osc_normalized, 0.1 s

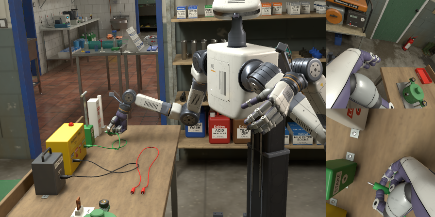R 469 -539 56, 77 33 -55, -31 -56 -77, 0, tips 18 36 105, 18 58 107, 7 45 63, -10 43 56, -22 42 50. L 326 492 426, 73 -44 -52, -46 -88 11, 96, tips 15 12 123, 21 -106 124, 4 -106 125, -13 -107 122, -28 -104 102. Base. Camera 949 1422 782, -36 -89 -29, -92 38 -4

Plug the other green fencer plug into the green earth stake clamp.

[0.041, -0.011, -0.007, 0.023, 0.038, 0.057, 1.00, 0.000, 0.000, 0.000, 0.000, 0.000, 0.000, 0.000, 0.000, 0.000, 0.000, 0.000, 0.000, 0.000, 0.000, 0.000, 0.000, 0.000, 0.000, 0.000, 0.000, 0.000, -1.00, 0.000, 0.000, 0.000, 0.000, 0.000, 0.000, 0.000, 0.000, 0.000, 0.000, 0.000, 0.000, 0.000, 0.000, 0.000, 0.000, 0.000, 0.000]
